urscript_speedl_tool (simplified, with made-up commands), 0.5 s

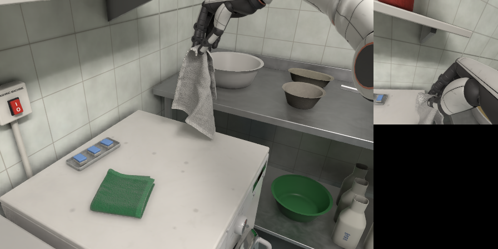R 47 224 877, -41 91 -3, -55 -22 80, 0, tips 22 57 177, 30 78 179, 6 71 178, -18 70 172, -40 73 155. Camera 546, 1 49 87, 100 -2 0

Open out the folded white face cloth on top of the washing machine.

speedl(in_tool([-0.003, 0.052, -0.002, -0.10, -0.08, 0.16]), a=5)
rq_move(255)
set_thumb([0.000, 0.000, 0.000])
set_index([0.000, 0.000, 0.000])
set_middle([0.000, 0.000, 0.000])
set_ring([0.000, 0.000, 0.000])
set_little([0.000, 0.000, 0.000])
